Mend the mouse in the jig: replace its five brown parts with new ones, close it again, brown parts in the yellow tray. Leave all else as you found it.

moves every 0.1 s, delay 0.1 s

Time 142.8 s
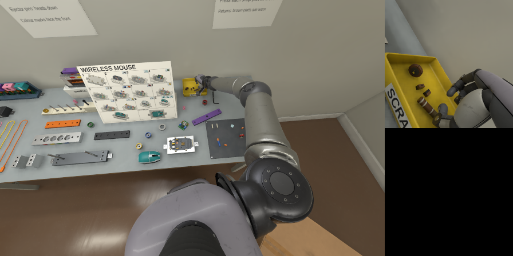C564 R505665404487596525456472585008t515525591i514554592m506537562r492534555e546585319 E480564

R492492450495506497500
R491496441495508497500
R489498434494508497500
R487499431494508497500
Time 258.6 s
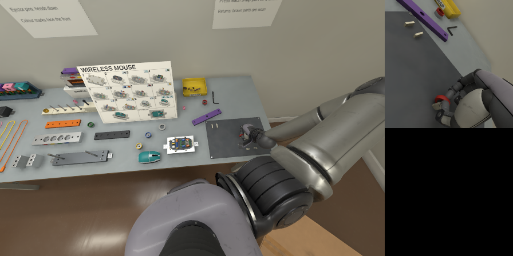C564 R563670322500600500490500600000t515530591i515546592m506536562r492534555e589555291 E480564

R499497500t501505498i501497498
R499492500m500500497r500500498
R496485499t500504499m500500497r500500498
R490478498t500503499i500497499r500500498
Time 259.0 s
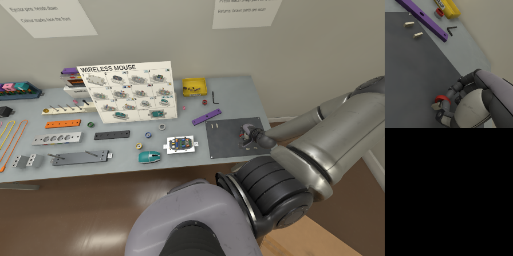C564 R563669322500600500490500600000t515531590i516546591m506536559r492534553e589554291 E480564

R477476496m500500498r500500498
R461481494r500501498
R446487492e491504513
R438493490
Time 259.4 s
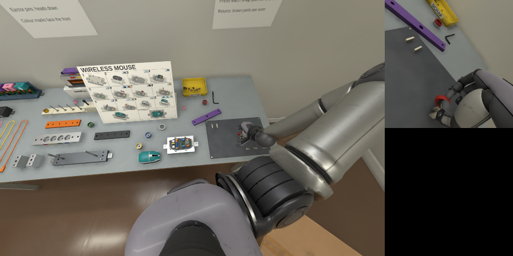C564 R557662321500600500490500600000t514531590i516546592m506536556r492534551e585548293 E480564

R435495489
R435495489500499500500
R435495490
R434496491
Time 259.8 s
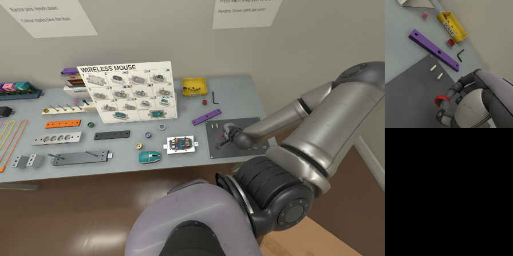C564 R535660317500600500490500600000t514531590i516546592m506536556r492535550e582556300 E480564

R433495490
R432495489
R434495488
R437497488
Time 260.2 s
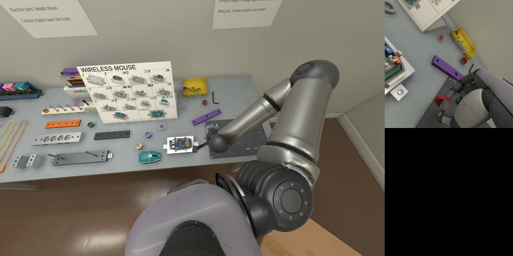C564 R513658313501600500490500599000t514531590i516546592m506536556r492535550e566564313 E480564

R448499490
R462502492e463513510
R477504495
hold
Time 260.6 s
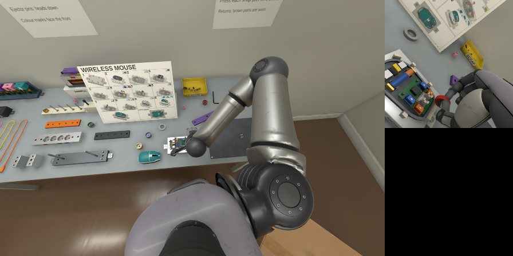C564 R495658310500600500490500599000t514531590i516546592m506536556r492535550e546569321 E480564

hold
hold
hold
R500500500503501501500
R500502500505502501500
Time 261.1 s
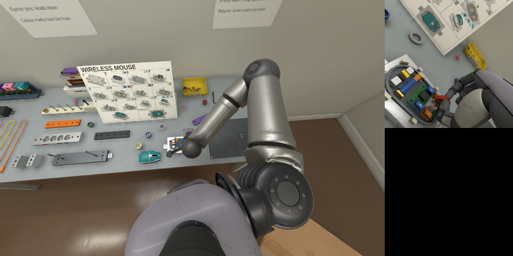C564 R492659309500600500490500599000t514531590i516546592m506536556r492535550e543570321 E480564

R499507500506502501500
R499511500505502500500
R499512500
R500509500502501500500
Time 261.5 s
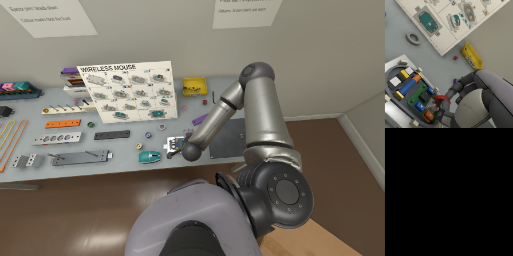C564 R492661310499600506492494599000t514531590i516546592m506536556r492535550e541573322 E480564

R500505499
hold
R499500499
hold
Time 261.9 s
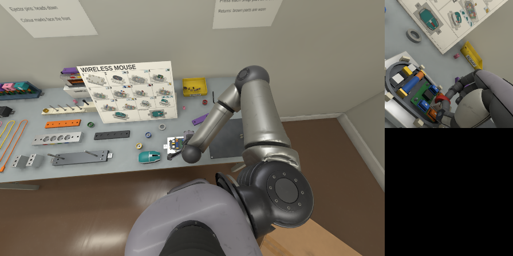C564 R492663310499600508493492599000t514531590i516546592m506536556r492535550e539576322 E480564

hold
Rt500501499i500498499
Rt500499500i500499500
Rt500498500i500502500
Rt500497500i500503500
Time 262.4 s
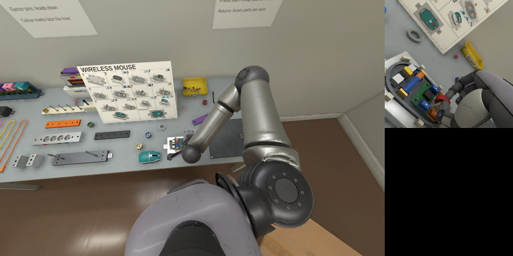C564 R492663310499600508493492599000t514530590i515546592m506536556r492535550e539576322 E480564

Rt500496500i499505500
Rt500497500i499505500m500500501r500500501
Rt500499500m500500503r500499503
Rm500500504r500499504
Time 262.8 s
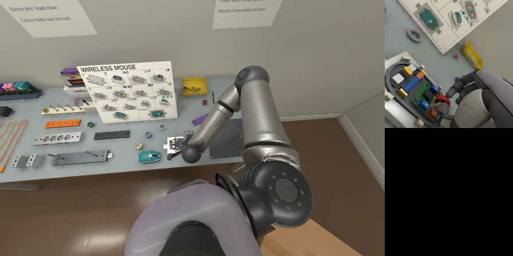C564 R492663310499600508493492599005t514526590i515552592m506536557r492535550e539576322 E480564

R499496499m500500504r500499504
R499489499m500500503
R495483498r500500502
R489482496
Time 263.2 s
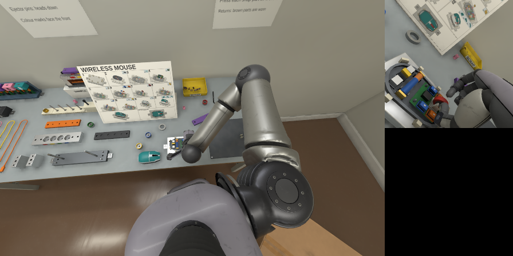C564 R492661310499600508493492599005t514527590i515553592m506536561r492533555e540575322 E480564

R476487491499499500500m500500501
R459494486498499499500
R445500481497499499500e450515498
R436504478497499499500e444521494
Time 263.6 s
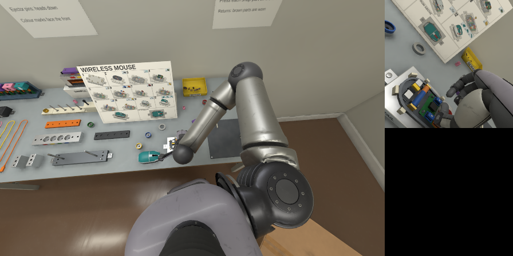C564 R482657307499600506492494599005t514527590i515553592m506536562r492534555e534573322 E480564

R434505477497498500500e445520490
R434505477497498500500e445519485
R436505477e448517482
R438506478498498500500e452517479
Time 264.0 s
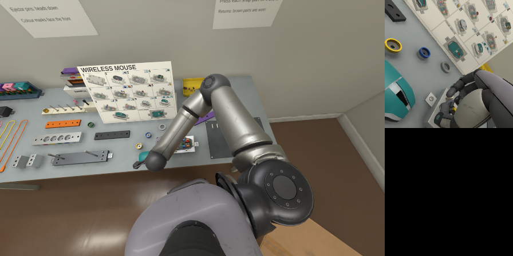C564 R463659300500600503490497599005t514527590i515553592m506536562r492534555e514580319 E480564

R448507481498498500500
R462509486
R478507492
hold
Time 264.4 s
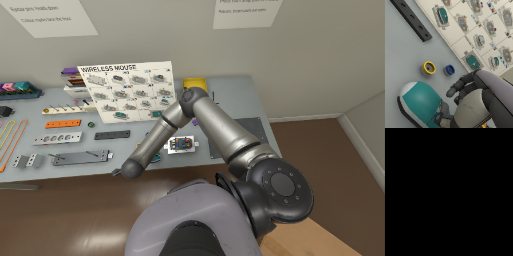C564 R444662293501600501489500599005t514527590i515553592m506536562r492534555e500586312 E480564

R497501499
hold
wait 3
R501500500
hold
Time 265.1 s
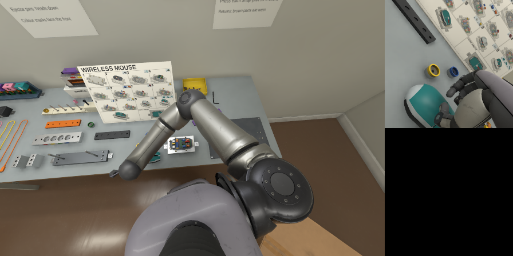C564 R441663292500600501488500599005t514527590i515553592m506536562r492534555e498587310 E480564

hold
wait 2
R500500499t500497504i500503505m499500504r500500501
Rt500487511i499514512m499504518r500499512
Rt500473514i501528513m498521536r499507532
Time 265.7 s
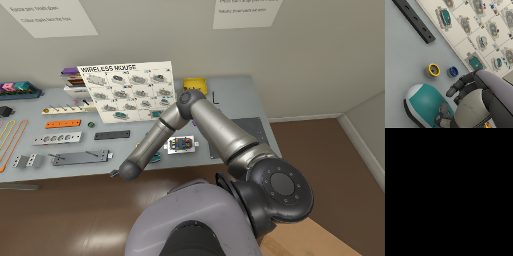C564 R442663292500600501488500599007t514525592i514555595m505536564r492534556e498587310 E480564

Rt501469510i502532507m498541538r497537545
Rt499474503i504522501m499549526r497552536
Ri503510498m500537509r499548517
Rt498494498m500520500r500526501
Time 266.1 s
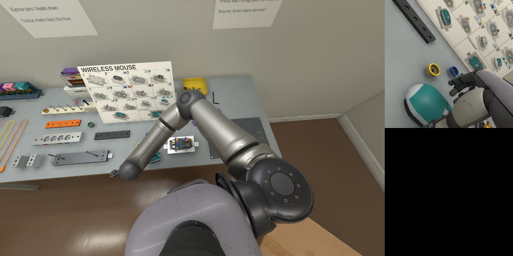C564 R442663292500600501488500599077t514493604i517588605m503578606r489570604e498587310 E480564

Rm500507499r501513498
hold
hold
R501504500499500500500t500507501i500497500m500494500r500496500
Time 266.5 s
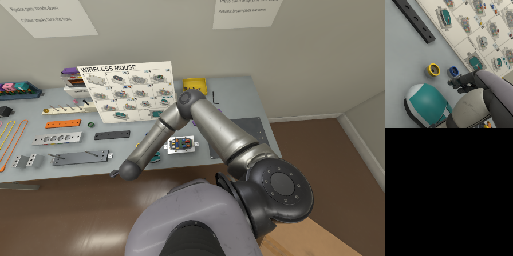C564 R442663292500600501488500599081t513490603i517585605m503590605r490590602e498587310 E480564

R501509500499499501500i500497500m500495500
R501514500m500495500
R500516500i500502499m500497500r500496500
R500516500500499500500
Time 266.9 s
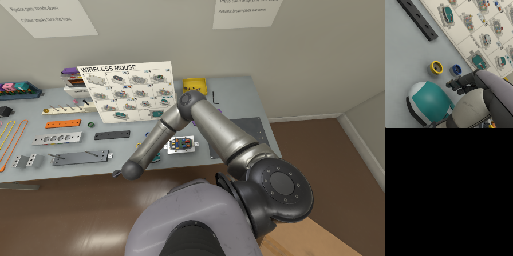C564 R442667292500600500488500599073t513496604i517579607m503584605r490585602e498588310 E480564

R500515500
R500512499i500501499
R500508499i501504498
Ri501504498
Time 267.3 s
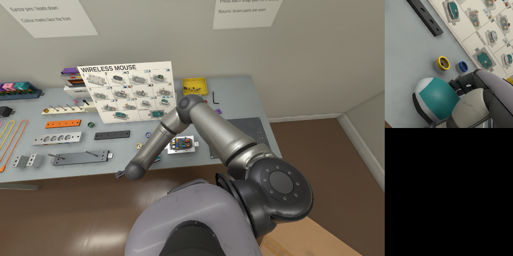C564 R442672292500600500487500599071t513497604i517578607m503583605r490583602e498591309 E480564

hold
hold
R500500500t500506500i500504498m500495500r500497500
Rt500507500r500496500
Rt500507500i500503498m500495500
